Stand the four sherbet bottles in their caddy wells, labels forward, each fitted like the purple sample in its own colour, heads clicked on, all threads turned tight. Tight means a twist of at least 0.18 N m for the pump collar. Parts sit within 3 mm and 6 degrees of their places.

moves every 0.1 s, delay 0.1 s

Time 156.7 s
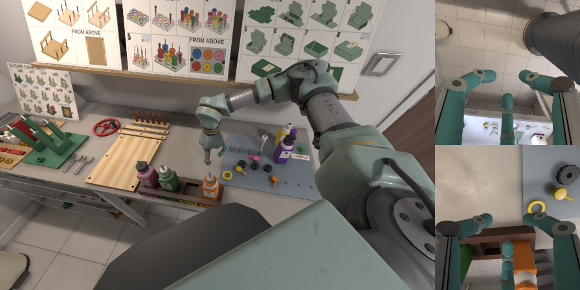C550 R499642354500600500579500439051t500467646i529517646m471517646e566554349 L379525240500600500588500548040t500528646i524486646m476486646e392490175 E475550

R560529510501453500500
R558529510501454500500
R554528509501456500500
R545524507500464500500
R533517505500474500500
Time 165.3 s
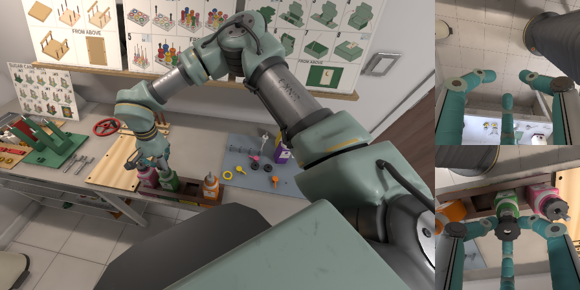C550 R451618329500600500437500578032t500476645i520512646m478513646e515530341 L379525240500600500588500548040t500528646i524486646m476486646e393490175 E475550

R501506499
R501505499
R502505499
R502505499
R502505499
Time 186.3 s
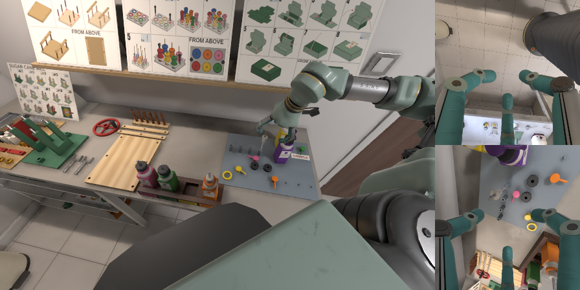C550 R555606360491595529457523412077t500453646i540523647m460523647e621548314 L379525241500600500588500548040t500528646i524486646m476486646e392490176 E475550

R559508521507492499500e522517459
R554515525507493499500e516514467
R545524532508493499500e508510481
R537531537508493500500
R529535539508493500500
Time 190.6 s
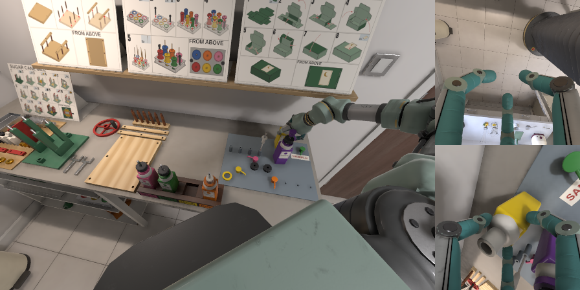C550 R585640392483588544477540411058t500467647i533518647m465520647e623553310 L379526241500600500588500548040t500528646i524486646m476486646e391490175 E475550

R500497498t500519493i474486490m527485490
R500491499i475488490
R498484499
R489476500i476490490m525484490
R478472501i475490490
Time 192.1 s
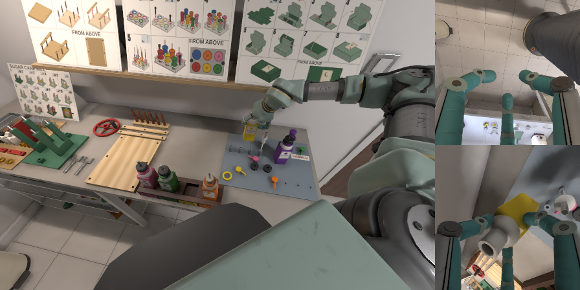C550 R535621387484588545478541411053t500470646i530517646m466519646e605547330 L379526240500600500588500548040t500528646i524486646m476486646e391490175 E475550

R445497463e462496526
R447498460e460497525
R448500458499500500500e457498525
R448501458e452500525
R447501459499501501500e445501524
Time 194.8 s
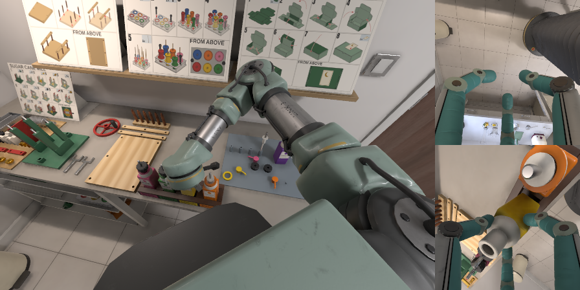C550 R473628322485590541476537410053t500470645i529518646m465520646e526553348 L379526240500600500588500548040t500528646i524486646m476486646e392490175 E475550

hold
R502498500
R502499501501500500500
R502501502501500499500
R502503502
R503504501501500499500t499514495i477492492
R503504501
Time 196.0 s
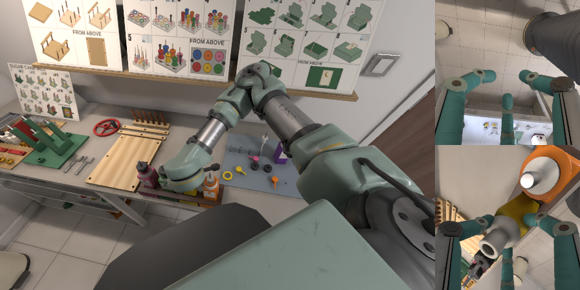C550 R474632323486589542477539411053t500470645i530518646m465520646e526555347 L379526240500600500588500548040t500528646i524486646m476486646e392490175 E475550

R502504499e497499499
R502504500t499513495m527485490e497498499
R501504499e497500499
R501504500e497499499
R501504499e496498499
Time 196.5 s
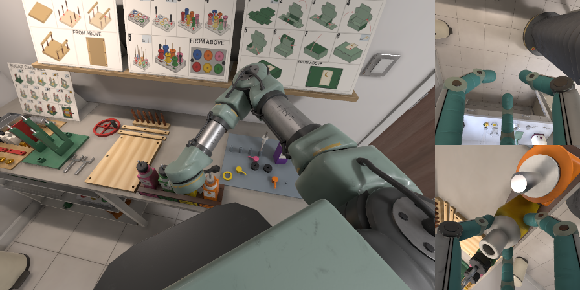C550 R474635323486589542477539411053t500471645i530518646m466520646e524555347 L379526240500600500588500548040t500528646i524486646m476486646e392490175 E475550

R501504499e497501499
R502504499e497500499
R502504500e497499499
R502503500t499513495i477493491e497498499
R502504500e497499499
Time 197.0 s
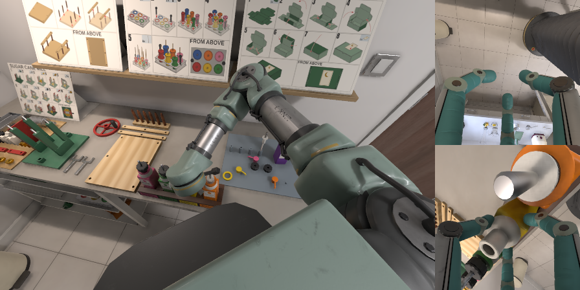C550 R474638323486589542477539411053t500471645i530518646m466520646e523555347 L379526240500600500588500548040t500528646i524486646m476486646e392490175 E475550

R501502499
R501500499
hold
hold
R501500500t499507498i488497497m514492496
Rt500501500i500500501m501500500
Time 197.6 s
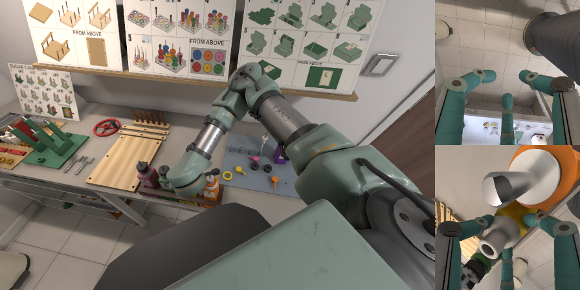C550 R474639323486589542477539411053t500470645i530518646m465520646e522555347 L379526240500600500588500548040t500528646i524486646m476486646e392490175 E475550

Rt500499500i501501500m499501500
Rt500498500i502502500m499501500
Rt500497500i503502500m498502500
Rt500489500i507504500m494504500
Rt500488500i508504500m494504500
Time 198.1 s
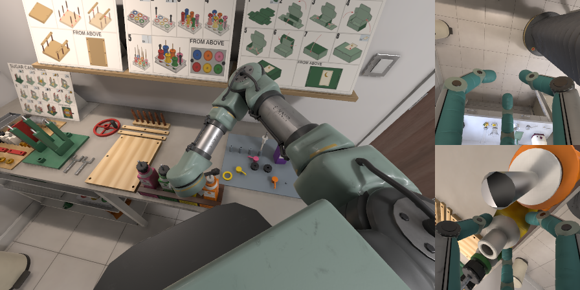C550 R474639324486589542477539411062t500466646i533520646m462521646e522555347 L379526241500600500588500548040t500528646i524486646m476486646e392490175 E475550

R502499499i505503500m497502500
Ri502501500m502499500
Rt500499501
R501495498m503499500
R501489497
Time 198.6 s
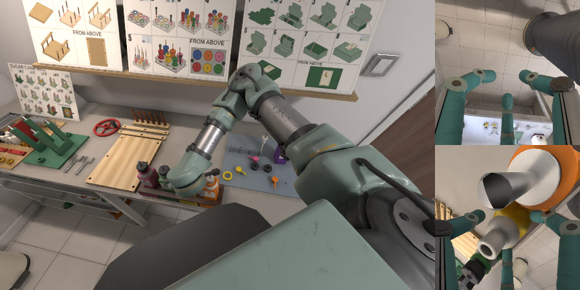C550 R474639323486589543477539411075t500455646i539523646m460523647e522555347 L379526240500600500588500548040t500528646i524486646m476486646e392490175 E475550

R500478494t500505500i496497500m507496500
R500466491m504497500
R504460489499500500500t500505500i496498500m504497500
R513462489497501499500t500505500i496498500m504498500
R528469493494501498500t500504500i496498500m504498500
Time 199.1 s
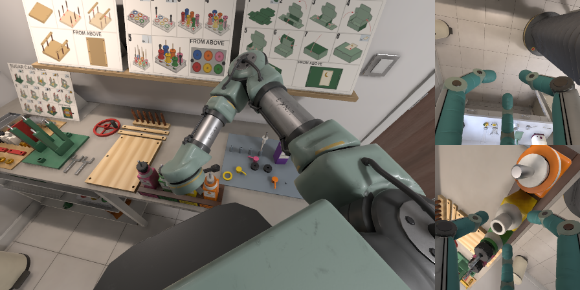C550 R475626320486590541477538410063t500461647i535520646m465520647e522546347 L379526240500600500588500548040t500528646i524486646m476486646e392490175 E475550

R543476498491502497500m504498499e550483510
R550484507489501497500t500509498i489493497m511493497e568488510
R547493517489501497500t500504499i496498499m504498499e574493507
R539505529489501497500t500498500i501501501m498501501
R531519539490501497500
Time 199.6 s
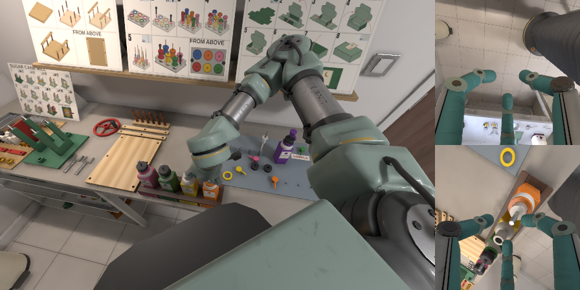C550 R493620324491596528477525406049t500467646i528516646m472516645e549541350 L379526241500600500588500548040t500528646i524486646m476486646e392490175 E475550

R525533542490500497500t500497501
R523544538490500497500
R524552531490499497500
R525556525490499496500e521531495
R525555521490498497500e516529495
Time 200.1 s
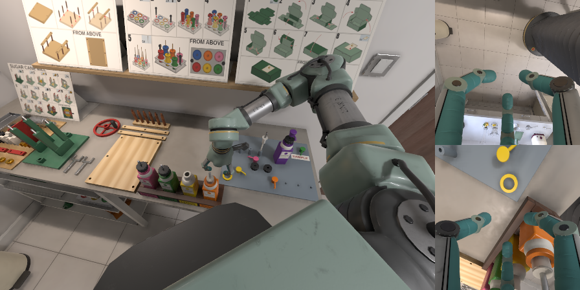C550 R504640340496599512478510403056t500464647i531518647m469518647e568553348 L379526240500600500588500548040t500528646i524486646m476486646e392490175 E475550

R524553518491498497500e509526496
R521546513493498498500
R515532509495499498500
R509518506
R504508502499500500500
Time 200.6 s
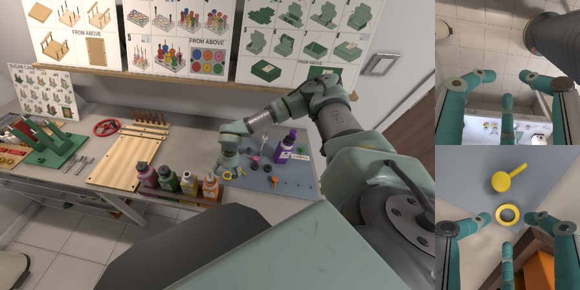C550 R511658345500600501480501402056t500464647i531518647m469518647e571561347 L379526240500600500588500548040t500528646i524486646m476486646e392490175 E475550

R502502500
hold
hold
hold
R500502499
R500507499
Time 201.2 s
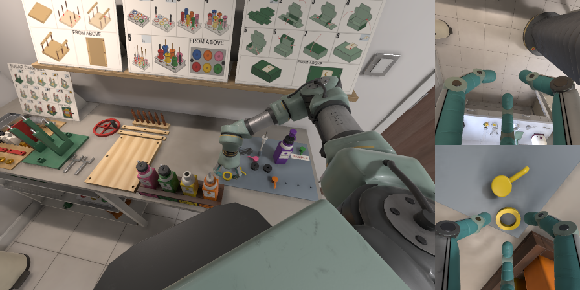C550 R512659346500600501481501402056t500464647i531518647m469518647e572563346 L379526240500600500588500548040t500528646i524486646m476486646e392490175 E475550

R501513499
R501517499499500500500
R501516499
R500512499
R500506499
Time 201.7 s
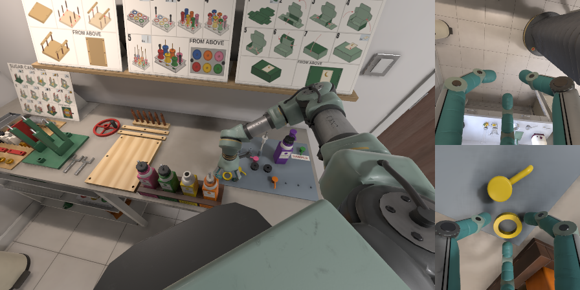C550 R512666346500600500481500402056t500464647i531518647m469518647e570567346 L379526240500600500588500548040t500528646i524486646m476486646e392490175 E475550

hold
hold
Rt500504500i496498500m503498500
Rt500505500m504498500
Rt500505500
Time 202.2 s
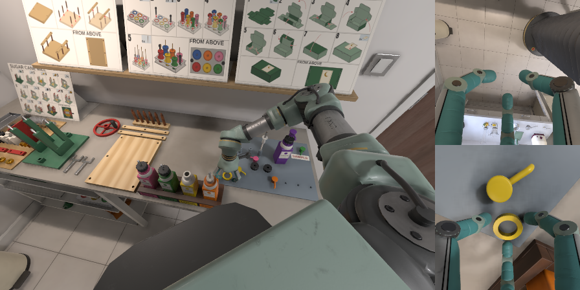C550 R512666346500600500480500402051t500467647i530517647m471517646e570568346 L379526241500600500588500548040t500528646i524486646m476486646e392490175 E475550

Rt500505500i496498500m504498500
Rt500505500i496498500m504498500
R502501498500500500500t500505500i496498500m504498500
Rt500505500i496498500m504498500
Rt500503500i496498500m504498500
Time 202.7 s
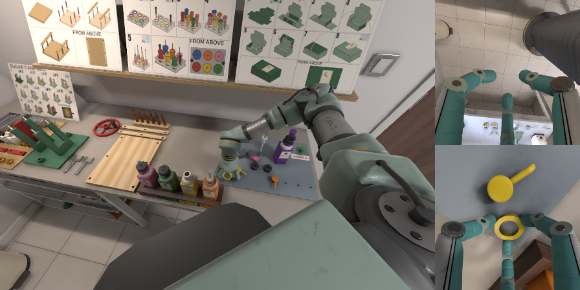C550 R512666346500600500480500402042t500472647i526515647m475514646e570567346 L379526241500600500588500548040t500528646i524486646m476486646e392490175 E475550

Rt500503499i496498499m504498499
R501502499t500507497i491495497m508495497
R501501499t500511496i487493495m512493495
R501495499t500510496m512493495
R500486499
R494473498
R487462496i488492495
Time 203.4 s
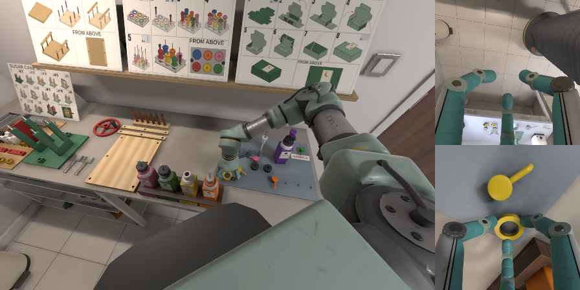C550 R511664345500600500480500402039t500474646i525515646m476513646e570567346 L379526240500600500588500548040t500528646i524486646m476486646e392490175 E475550

R475454493e482471508
R466450491e475469509
R460448490
R459448490
R459448489499499500500
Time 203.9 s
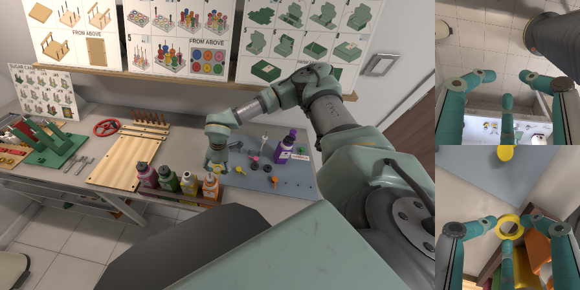C550 R498644343500600500480500402039t500474646i525515646m476513646e563555349 L379526240500600500588500548040t500528646i524486646m476486646e392490175 E475550

R459450487
R460454482
R461460476
R465473470500501500500
R470486467t500508497m513494495
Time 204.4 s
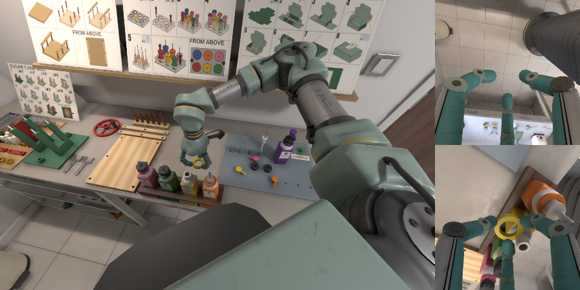C550 R480624335500600499481499402039t500474646i525515646m476513646e548544350 L379526240500600500588500548040t500528646i524486646m476486646e392490175 E475550

R478498471
R486503478501500500500
R494504488
hold
R501500499
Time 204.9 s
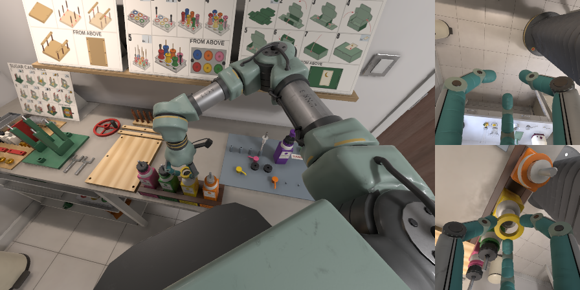C550 R472623325501600500480500402039t500474646i525514646m477514646e535544349 L379526240500600500588500548040t500528646i524486646m476486646e392490175 E475550

hold
hold
R501499499499500501500
R502501500498500501500
R503503501498500501500
R503504502498500501500
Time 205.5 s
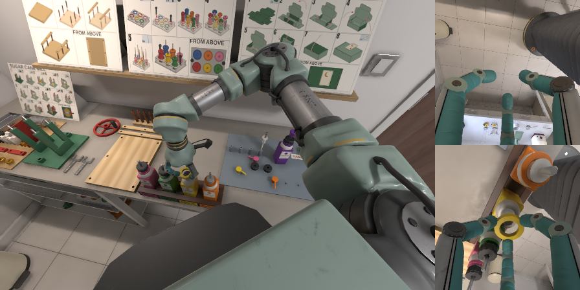C550 R472623325500600499480499402039t500474646i525514646m477514646e535544349 L379526240500600500588500548040t500528646i524486646m476486646e392490175 E475550

R503504501
R502505500
R501505499
R501506499
R501505499
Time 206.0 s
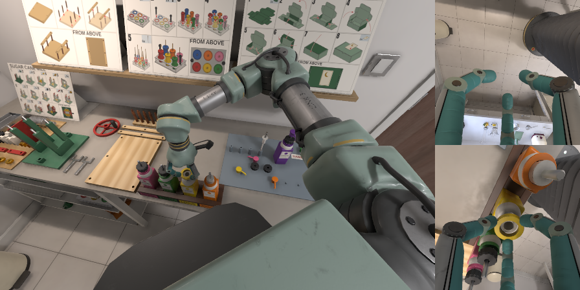C550 R473626325499600497480497402039t500474646i525514646m477514646e536547350 L379526240500600500588500548040t500528646i524486646m476486646e392490175 E475550

R502505500
R502505500
R502506500
R501506499
R501505499
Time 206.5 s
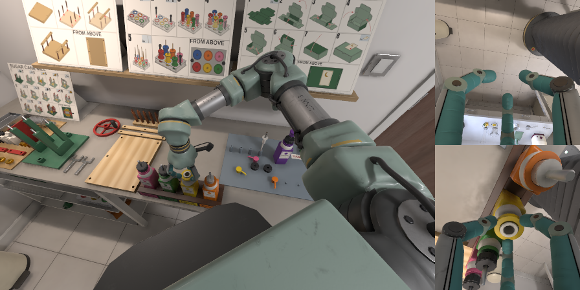C550 R473629326499600497480497402039t500474646i525514646m477514646e536549350 L379526240500600500588500548040t500528646i524486646m476486646e392490175 E475550

R501505499
R501505499
R501505499
Re498500500
R502501500
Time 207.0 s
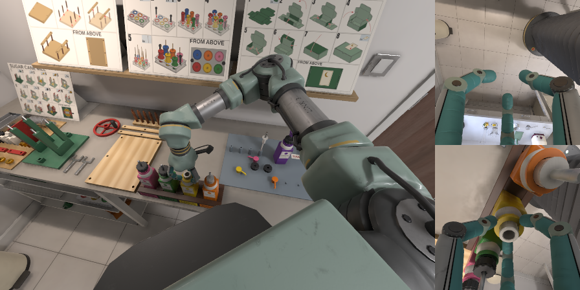C550 R472632325499600497481497402038t500474646i525514646m477514646e536551350 L379526240500600500588500548040t500528646i524486646m476486646e392490175 E475550

R501499499i487494495m512494495
R501499499
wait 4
R502499500t500506498i490495496m509495496
Rt500502499i497498499m503498499
Rt500499500i501500500m499500500
Rt500498500i502501500m499501500
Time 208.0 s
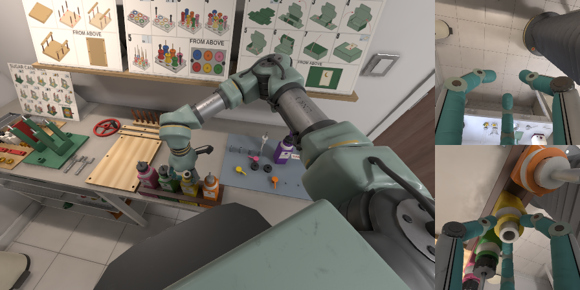C550 R473632325499600497481497402040t500473646i526515646m476514646e536550350 L379526240500600500588500548040t500528646i524486646m476486646e392490175 E475550

Rt500497500i503502500m498502500
Rt500496500i503502500m497502500
Rt500495500i503502500m496502500
Rt500496500i501501500m496502500
hold
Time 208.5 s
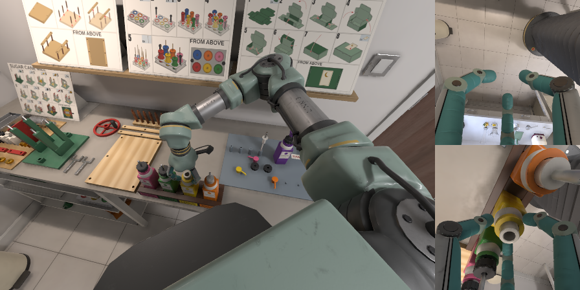C550 R473632325499600497481497402050t500468646i530517646m472516646e536550350 L379526240500600500588500548040t500528646i524486646m476486646e392490175 E475550

hold
R501498499
R501492499
R502484500t500503500i497498500m503498500
R504476503t500511500i490494500m510494500
R508472507501501500500t500511500i490494500m510494500
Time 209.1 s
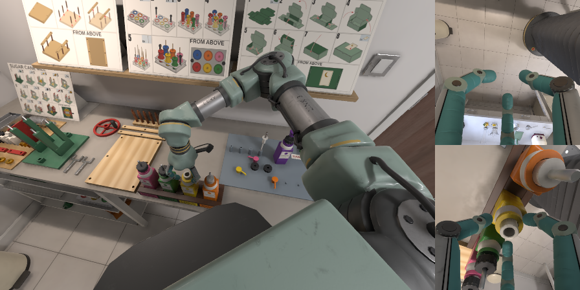C550 R473629325499600497480497402049t500468646i528517646m472516646e536549350 L379526240500600500588500548040t500528646i524486646m476486646e392490175 E475550

R518474519502502500500t500511500i490494500m510494500
R530480529503503499500t500502500i497498499m503498499
R543488536503503499500t500505498i493496497m507496497
R552493537504504499500t500500501i500499500m501500500
R558497535504504499500t500504499i496497499m504498499
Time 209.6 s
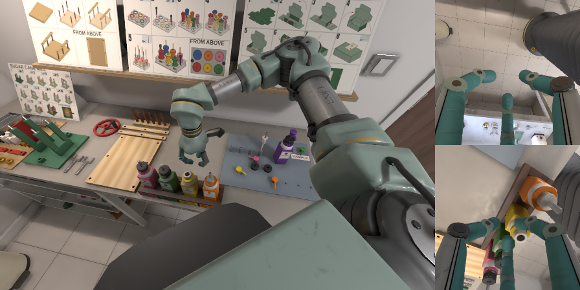C550 R484620336500600501477501403022t500480645i516510645m484510645e548541350 L379526240500600500588500548040t500528646i524486646m476486646e392490175 E475550

R559499532505504499500t500506498i493496497m507496497
R560500531505504499500t500501500i501501501m499500501
R559500531505504499500t500502500i498499500m502499500
R559500532505504499500t500498502i503502503m497502503
R560501531505504499500t500501500i498499500m502499500
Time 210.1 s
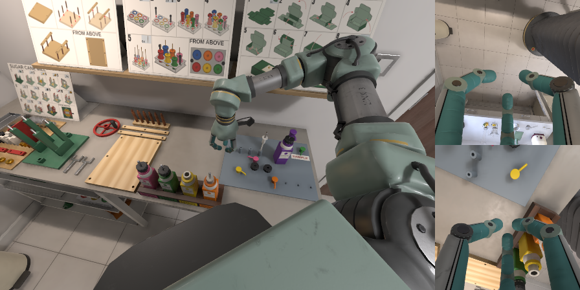C550 R509620352501600508471508405016t500484645i514508645m486508645e573540346 L379526240500600500588500548040t500528646i524486646m476486646e392490175 E475550

R560500531505504499500t500498501i502501501m498501501
R560500531505504499500e546501477
R559500531505504500500e542502476
R558501531505504500500e538503476
R556502529505504500500
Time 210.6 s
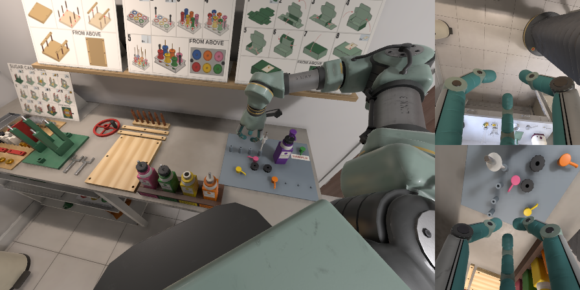C550 R538621368502599515465515408020t500482647i515509646m485509646e599541334 L379526240500600500588500548040t500528646i524486646m476486646e392490175 E475550

R552503526505504499500
R541503520
R528503513503502499500
R515501506
hold
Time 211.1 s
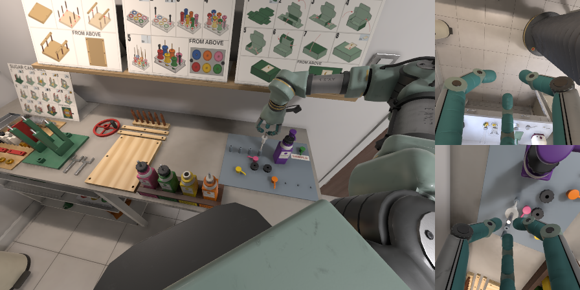C550 R553622377503598520461520410020t500482647i516509646m484509646e607543328 L379526241500600500588500548040t500528646i524486646m476486646e391490175 E475550

hold
hold
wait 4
R499499498
hold
hold
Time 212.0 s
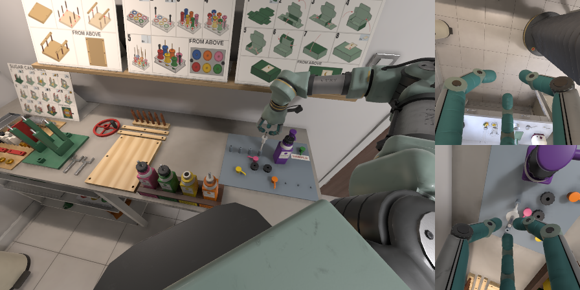C550 R554623377504598521461520410020t500482647i516509646m484509646e608544327 L379526241500600500588500548040t500528646i524486646m476486646e391490175 E475550

hold
R500502499498500501500
R500506500496500501500
R500512501493500501500
R501516501492500502500
R500515501493500502500
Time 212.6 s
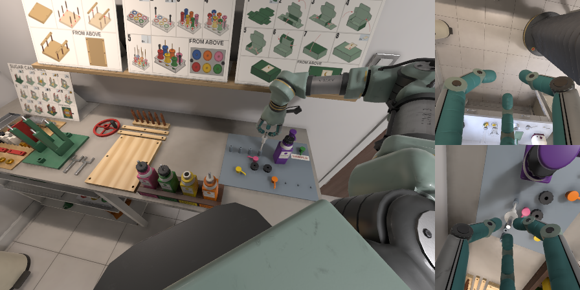C550 R554626377503599515461515409020t500482647i516509646m484509646e606545329 L379526241500600500588500548040t500528646i524486646m476486646e391490175 E475550

R501512500494500501500
R500506499
hold
R500499499
Rt500504500i497498500m503498500
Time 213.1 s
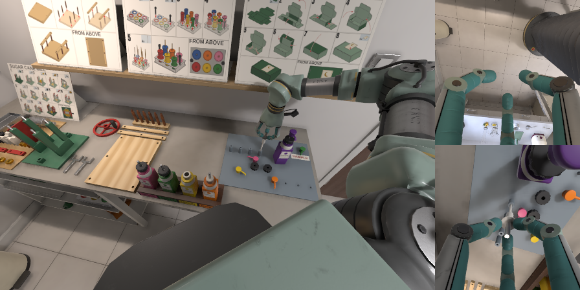C550 R554630377502600508461508408020t500482647i516509646m484509646e605546330 L379526240500600500588500548040t500528646i524486646m476486646e391490175 E475550

Rt500505500i496498500m504498500
Rt500505500i496498500m504498500
Rt500505500i496498500m504498500
Rt500505500i496498500m504498500
Rt500505500i496498500m504497500
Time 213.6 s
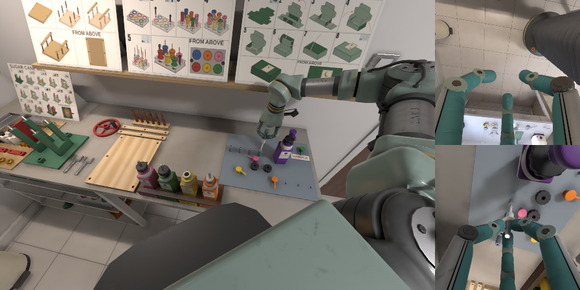C550 R554630377502600508461508408009t500489647i511507647m489507647e604546331 L379526241500600500588500548040t500528646i524486646m476486646e391490175 E475550

Rt500505500i496497500m504497500
Rt500503498i495497497m505497497
Rt500509494i488493492m512493492
Rt500514491i482489487m518490487
R500498499i482490487
R500492499
R500483499
